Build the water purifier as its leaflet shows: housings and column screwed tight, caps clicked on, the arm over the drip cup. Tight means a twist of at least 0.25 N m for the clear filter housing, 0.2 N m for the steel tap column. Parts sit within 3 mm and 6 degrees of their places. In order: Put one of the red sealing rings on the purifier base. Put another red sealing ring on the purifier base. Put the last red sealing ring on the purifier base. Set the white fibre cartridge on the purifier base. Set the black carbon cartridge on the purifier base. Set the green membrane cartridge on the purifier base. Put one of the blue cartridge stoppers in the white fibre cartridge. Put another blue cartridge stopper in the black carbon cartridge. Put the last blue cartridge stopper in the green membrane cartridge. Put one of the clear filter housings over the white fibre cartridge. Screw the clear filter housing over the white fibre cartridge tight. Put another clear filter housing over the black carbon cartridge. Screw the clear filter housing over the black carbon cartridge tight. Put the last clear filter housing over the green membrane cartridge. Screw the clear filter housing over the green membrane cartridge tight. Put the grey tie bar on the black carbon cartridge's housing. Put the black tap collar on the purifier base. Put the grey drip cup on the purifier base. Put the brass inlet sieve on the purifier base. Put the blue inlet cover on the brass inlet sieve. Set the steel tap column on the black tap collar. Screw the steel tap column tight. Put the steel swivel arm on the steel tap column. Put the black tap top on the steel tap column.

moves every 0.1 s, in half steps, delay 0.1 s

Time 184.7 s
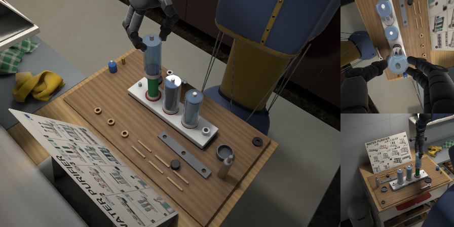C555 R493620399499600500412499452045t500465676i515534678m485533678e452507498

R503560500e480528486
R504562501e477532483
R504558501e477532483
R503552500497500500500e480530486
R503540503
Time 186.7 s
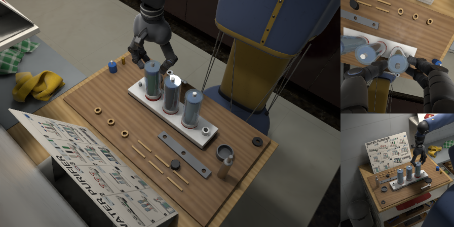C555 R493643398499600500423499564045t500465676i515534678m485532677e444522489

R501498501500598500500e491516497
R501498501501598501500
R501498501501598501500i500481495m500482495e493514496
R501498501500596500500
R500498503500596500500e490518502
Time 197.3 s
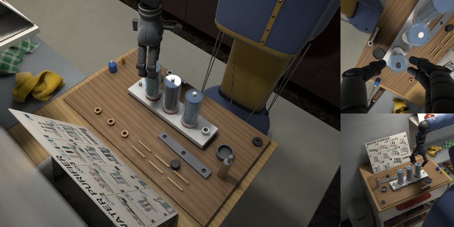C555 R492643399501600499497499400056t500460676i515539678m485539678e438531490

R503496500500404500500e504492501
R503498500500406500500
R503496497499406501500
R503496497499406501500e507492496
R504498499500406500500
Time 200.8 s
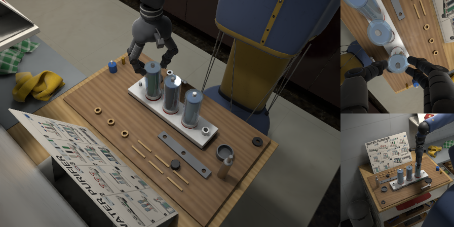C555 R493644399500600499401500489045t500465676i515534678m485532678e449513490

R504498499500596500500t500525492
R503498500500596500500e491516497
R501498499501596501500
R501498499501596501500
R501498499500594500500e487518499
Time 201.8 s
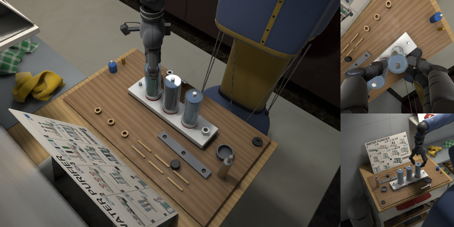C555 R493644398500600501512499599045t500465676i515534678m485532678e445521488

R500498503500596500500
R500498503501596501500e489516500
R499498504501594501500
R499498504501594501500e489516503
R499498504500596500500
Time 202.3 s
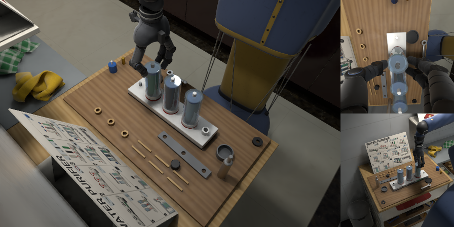C555 R493644398500600501585499553045t500465676i515534678m485532678e442525488

R500498506500596500500e489518506
R500498506500594500500
R500498506501594501500e489516503
R501498504501596499500
R503498506501596499500e490514504
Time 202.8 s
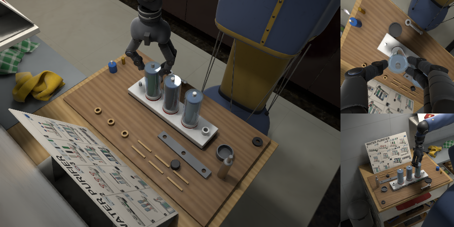C555 R492644398500600500594500466045t500466676i515534678m485533678e439529489

R503498506500594500500
R503498506501594501500e492514503
R503498506500594500500
R504498504500594500500e492514503
R504498504500596500500t500523493i500480495
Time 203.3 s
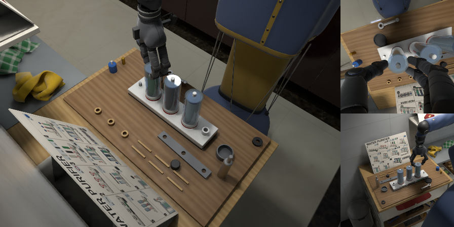C555 R492644398501600499532499405045t500466676i515535678m485533678e438532490

R504498504500596500500t500511497i500490498m500491498e494512500
R506498503500594500500t500499500i500500501m500500501
R504498501501582499500t500498500i500501500m500502500
R504498501501548499500t500497500i500503500m500503500
Rt500497500i500504500m500504500
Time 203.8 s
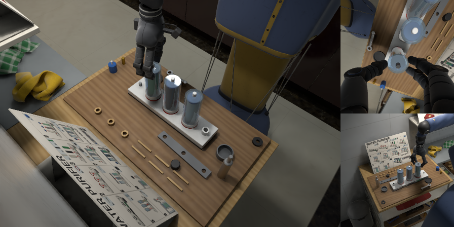C555 R492644399500600499453499412049t500463676i515536679m485534678e436535489

R504498501i500503500m500503500
Rt500498500e501498504
Rm500502500
Rt500499500i500500499
R503498500500488500500t500499500
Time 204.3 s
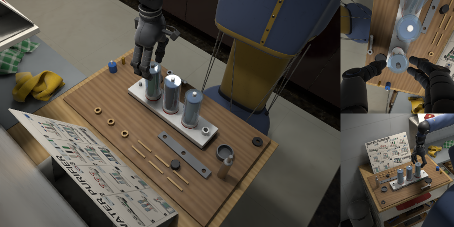C555 R493644399500600499451499413056t500460676i515539679m485538678e437534490

R500496500500454500500
R500492500499422501500e503492506
R503492500499408501500e504488504
R504492499500406500500e504490501
R503494497500406500500e504492501
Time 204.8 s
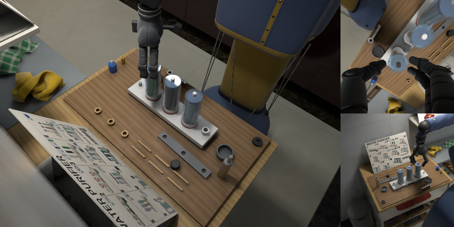C555 R492643399501600499508499400057t500460676i515539678m485539678e438531490

R501496499500406500500
R503498500500406500500e503494500
R503498500500406500500
R504496499499406501500e506490500
R504496499499406501500
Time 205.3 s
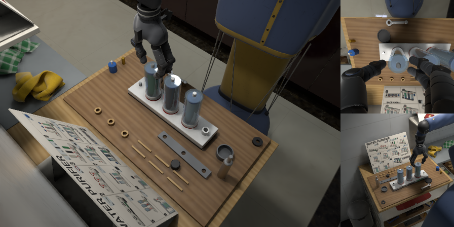C555 R492643398501600500582499443057t500460676i515539678m485539678e440528490

R503496500500406500500e507490498
R503498500500406500500
R504498499499408501500e508490497
R504498499499408501500
R504496499500406500500e508488497
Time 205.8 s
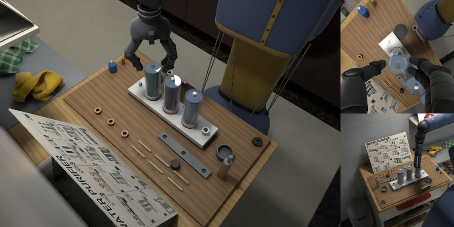C555 R492643398501600501596499528057t500460676i515539678m485539678e442525489

R503496500500404500500
R504496501499402501500
R504498501499402501500e508488500
R504498501500402500500
R506496500500402500500e508488500
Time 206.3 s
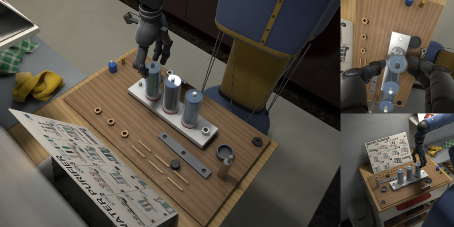C555 R493643398500600501536499593057t500460676i515539678m485539678e445521488

R504498501500404500500
R504498501499404501500e509488503
R503498503499402501500
R503496503500402500500
R504496501500404500500e507490504
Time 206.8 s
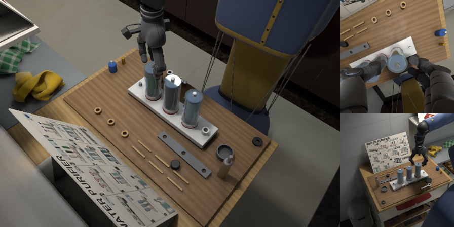C555 R493643398499600500447499585057t500460676i515539678m485539678e447517489

R504498501500406500500
R503498503500406500500e506490506
R501498501500406500500
R501498501499406501500t500501500m500499500
R501502501500406500500t500505500i500495500m500495500e504492504
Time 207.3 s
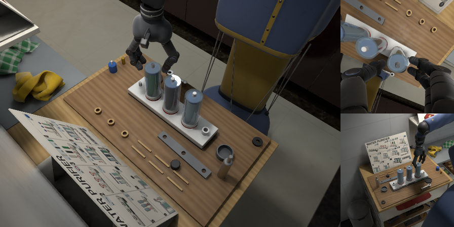C555 R493643399499600500401499512057t500460676i515539678m485539678e449514490

R501502501500406500500
R503502500500416500500t500505500m500495500
R501500501500450500500t500499500i500500501m500495500
Rt500501500i500499500m500499500
Rt500510497i500492498m500493498
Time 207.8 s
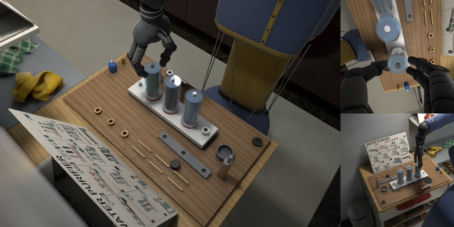C555 R493644399500600499415499447050t500463677i515537678m485534678e450512490

Rt500521494i500485496m500486496
R503498500500510500500t500526492i500481495m500482495
R503498500500544500500e473536499
R503498500500578500500i500481495m500482495
R503498500500592500500
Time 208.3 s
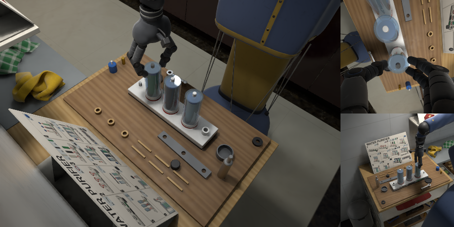C555 R493644399500600499405500468045t500465676i515535678m485532678e447517490

R503498500501594501500
R503498500501594501500e491516494
R501498499500596500500
R501498499499596501500e490514499
R500498500500594500500
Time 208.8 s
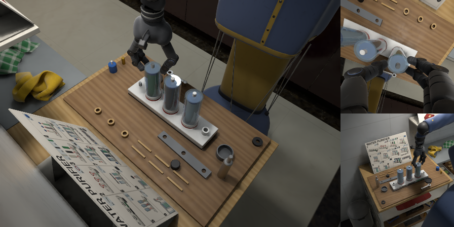C555 R493644398499600500415500553045t500465676i515534677m485532678e444521489

R500498500500594500500e493514496
R500498500501596501500
R500498500501596501500e491514497
R499498501500594500500
R499498501500594500500e490516502
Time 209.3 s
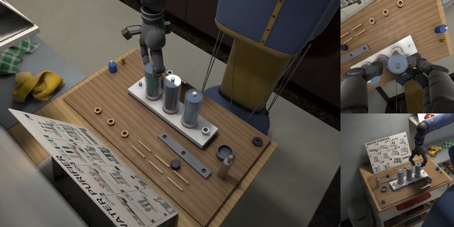C555 R493644398499600501488499599045t500465676i515534677m485532678e442525488

R499498501501586501500e497504500
R500498503501562501500e504494501
R500498503500542500500
R500498503500536500500
R499498504501536501500e497504500
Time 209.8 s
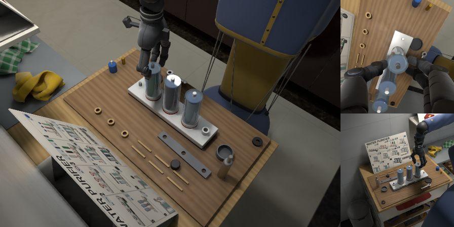C555 R493644398500600501547500588045t500465676i515534677m485532678e442525488

R500498503501536501500
R500498503500532500500
R503496500500490500500
hold
hold
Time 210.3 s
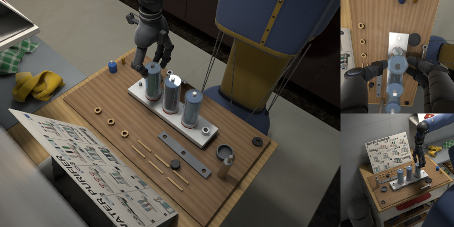C555 R493644398500600501557499582045t500465676i515533677m485533678e442525488

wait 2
Rt500515496i500489498m500489498
Rt500503500i500498500m500498500
Rt500499500i500501500m500501500
Rt500498500i500502500m500502500
Rt500497500i500503500m500503500
Rt500496500i500503500m500504500
Ri500503500
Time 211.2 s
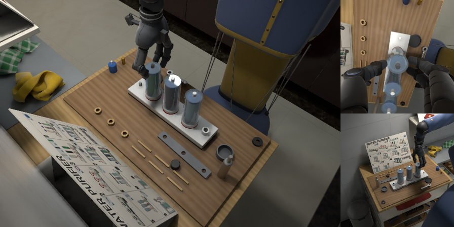C555 R493644398500600501557499582052t500462676i515537678m485536678e442525487

Rm500503500
Rm500502500
Ri500501500
Rm500501500
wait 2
R504490501
R504478499500498500500
R510454484500488500500e516474501
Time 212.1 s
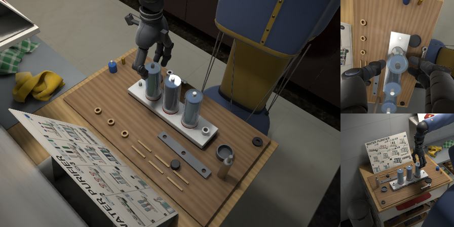C555 R493643398500600501557499582058t500459676i515539678m485539678e443524488

R519434466500474500500
R533436440500452500500
R544454417499434501500
R549482403499424501500e555474411
R552508397500420500500e556484401
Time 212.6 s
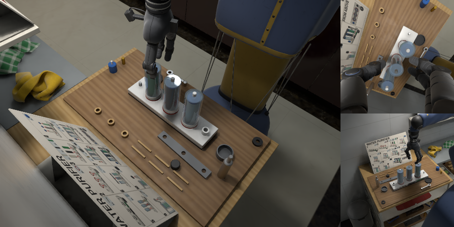C555 R500630383499600500519500598058t500459676i515539678m485540678e455514474

R552540397500418500500e551506393
R551570399497418500500e543528389
R551594402496422499500e542542388
R547608409497428500500
R536614431497444500500
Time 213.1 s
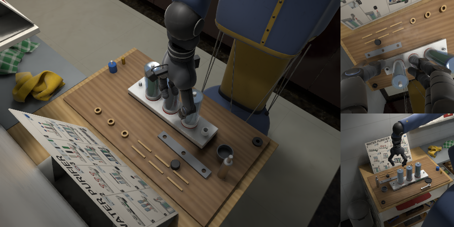C555 R513647355500600501447499584058t500459676i515540678m485540678e470520442

R525614454496462499500
R514604480496480499500
R504588496e492554468
R503556503
R501526504
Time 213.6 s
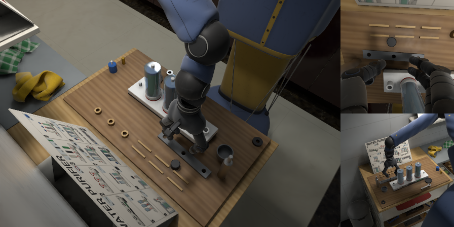C555 R517674346500600501427499568058t500459676i515540678m485540678e471534429

R503510503
R501504501
hold
hold
hold
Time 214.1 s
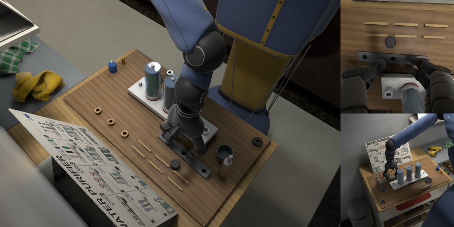C555 R517677346500600500427500569058t500459676i515540678m485540678e470535429

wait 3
R500496500
hold
R501498501
hold
R503500500
R504506496
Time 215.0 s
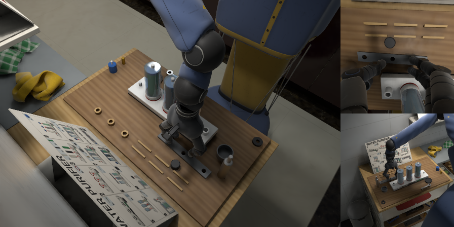C555 R517677346500600500427500569058t500459676i515540678m485540678e470535429

R503514491500502500500
R501516496
R501514499
R503510500
hold
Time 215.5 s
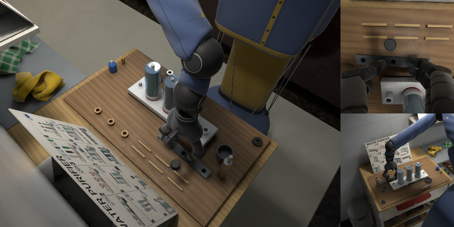C555 R517680345500600500428500570058t500459676i515539678m485539678e470538428

R506508497
R507508490500500500500
R510508481
R512508476i500499501m500499501
R514508474
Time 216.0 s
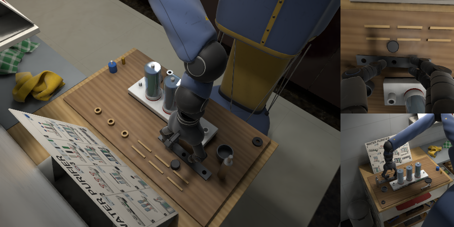C555 R518680342499600501428499570057t500461676i515541678m485541678e473539425

R512508476t500498501m500498501
R511508480i500498501
R508508486t500497501i500497500m500497500
R507510493i500497500m500496500
R506508497i500497500
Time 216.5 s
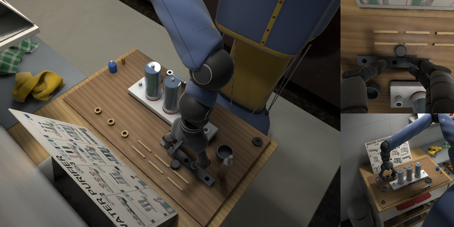C555 R520680337499600501428499570057t500460676i515540678m485541678e476540422

R504500499t500496501i500497500m500496500
R503492500
R504482501i500499500m500499500
R503472503t500501500i500501500m500501500
R503476503m500502500
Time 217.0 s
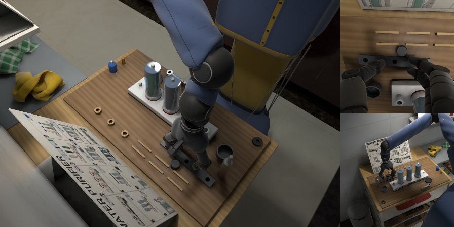C555 R520677337500600500428500569058t500457677i515538678m485537678e475538423

R503488500
Ri500501500
hold
hold
hold
Ri500501500m500501500
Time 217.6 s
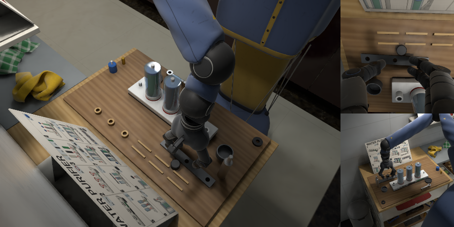C555 R520676337500600500428500569058t500458677i515539678m485539678e475537423

Rt500493502i500508502m500508502
Rt500479504i500524504m500524504
Rt500459502i500535503m500535503
Rt500458498i500542498m500542498
Rt500473496i500530496m500530496
Rt500486496i500517496m500517496
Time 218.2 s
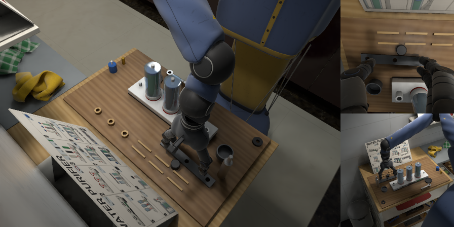C555 R520676337500600500428500570141t500416680i515580681m485580681e475537423

Rt500493498
hold
Rt500504500i500497500m500497500
R503492500t500513500i500489500m500489500
R503486500500504500500i500489500m500489500
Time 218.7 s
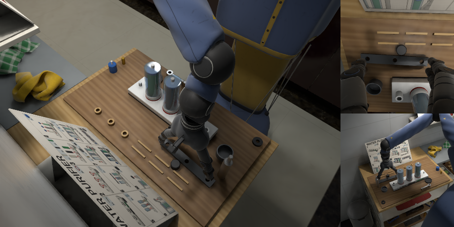C555 R520676337500600500428500569152t500410677i515588679m485588679e475537424

R504480499500510500500t500510499i500490499m500490499
R504480499500514500500t500508499i500490499m500490499
R506486497500516500500t500507500i500489500m500489500
R507494496500518500500t500506500i500488500m500488500
R507498496500520500500t500506500i500488500m500488500e503508491
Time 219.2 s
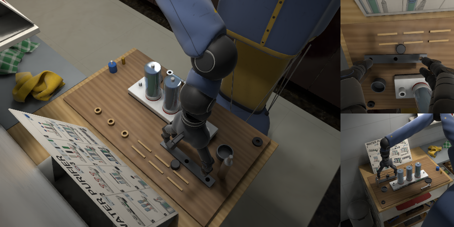C555 R520672336500600500436500577121t500426677i515569678m485569678e475537424

R507498498500520500500t500507500i500488500m500488500
R507496498500520500500t500508500i500488500m500488500
R506498497500520500500t500508500i500488500m500488500
R506498497500520500500t500509500i500488498m500488498
R507498496501518501500t500509500i500488492m500488492
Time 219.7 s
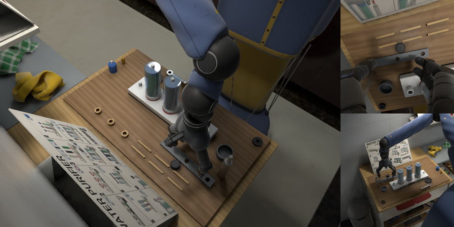C555 R522672335500600500452500588092t500437677i515551678m485551678e474538423

R507498496501518501500t500510500i500488487m500488487
R507498496499520501500t500509500i500488485m500488485
R506498497499520501500t500509498i500489489m500489489
R506498497500520500500t500512490i500497494m500497494
R506498497500520500500t500512486i500498498m500498498
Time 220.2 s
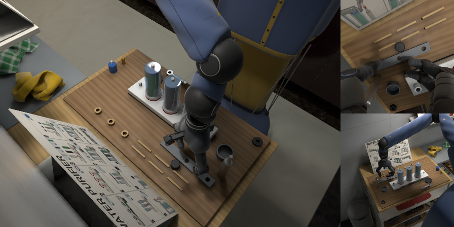C555 R523672334500600500469500595058t500451676i515532661m485532661e474541422

R506498497500518500500t500512485i500497500m500497500
R506498497500518500500t500510490m500497500
R506498497500520500500t500506499i500498500
R506498497500520500500t500504502i500494498m500494498
R507496496500520500500t500499499i500499500m500499500
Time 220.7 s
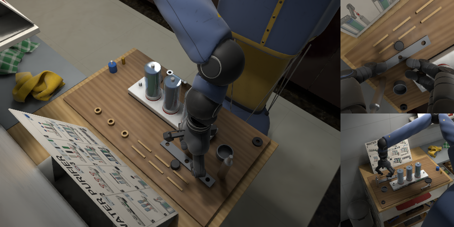C555 R523672333500600500488500599039t500467661i515529660m485529660e473543422

R507498496500520500500t500500497
R507498498500518500500t500501498i500502501
R507498498500518500500t500502499e504506493
R506498497500520500500i500501500m500501500
R507498496500520500500
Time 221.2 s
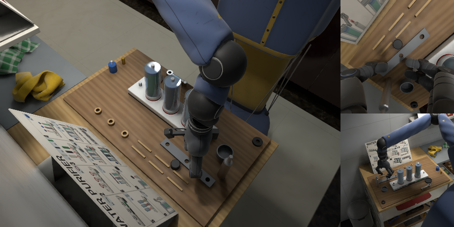C555 R525672332500600500506500600037t500469659i515528660m485528660e473545421

R506498497500520500500
R506498497499520501500
R506498497499520501500
R506498497501518501500
R506498497501518501500
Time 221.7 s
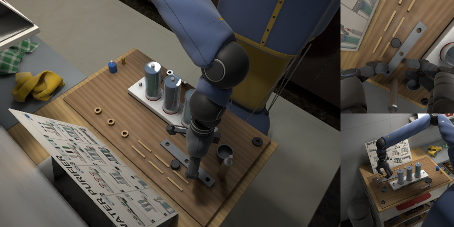C555 R525672331500600500525500597037t500469659i515529660m485529660e473547420

R507498496500520500500
R507498496500520500500
R506498497500520500500
R506498497500520500500
R506496497500518500500
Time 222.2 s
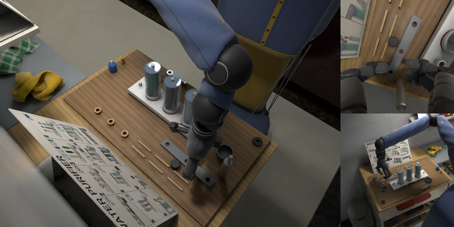C555 R526672330500600500543500591037t500469659i515529660m485529660e473550419

R506496497500518500500
R507498496500520500500
R507498496500520500500
R506502497500520500500
R506508497500520500500
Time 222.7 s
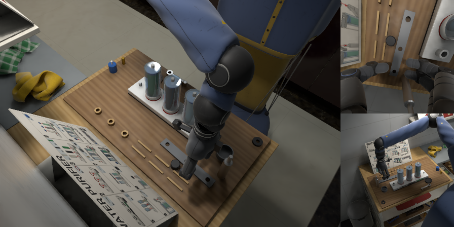C555 R528672329501600500558500581037t500469659i515529660m485529660e473552418

R507524498499518501500e501522490
R507538498500514503500e507526484
R504536499501510501500e500530489
R503524500500506500500e498522493
R501510501
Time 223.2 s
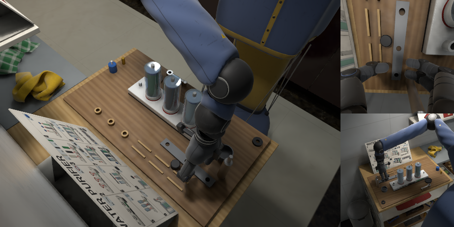C555 R528680328500600500569500572037t500469659i515529660m485529660e473557415

R503502500
hold
hold
hold
R504508499
R506518497
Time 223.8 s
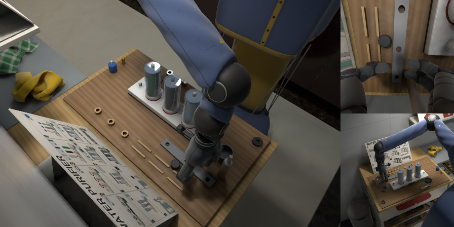C555 R528681328500600500569500572037t500469659i515529660m485529660e473558415

R504522496
R503518497
R504512501
R503508503t500505500i500496500m500496500
R501506501i500495500m500495500
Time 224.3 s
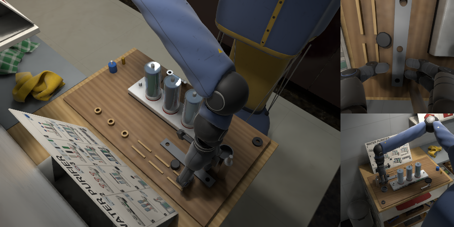C555 R529686328500600500569500572037t500469658i515529660m485529660e473561414

R501506501i500495500m500495500
Rt500503501i500495500m500495500
Ri500495500m500495500
Rt500503500i500495500m500495500
Rt500499500i500499500m500499500
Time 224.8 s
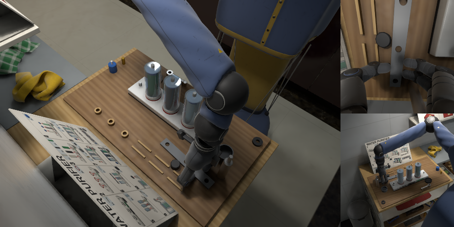C555 R529686328499600499569501572025t500474659i515522661m485521660e473561414

Rt500501499i500498499m500499499
Rt500502499m500499499
Rt500503499i500497499m500498499
R501496501
R501488501
R501480501
R503474500t500503500i500497499m500497500
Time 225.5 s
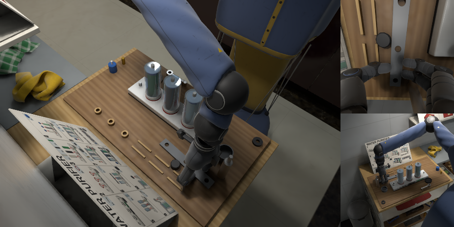C555 R529685328500600500569500572023t500475658i515521660m485521660e473560414

R503474500i500497499m500497499
R503472500t500504499m500496499
R503450500t500505498i500496499m500495498
R501420501t500506498i500496499e505452515
R497398514i500496499m500494498e499438527
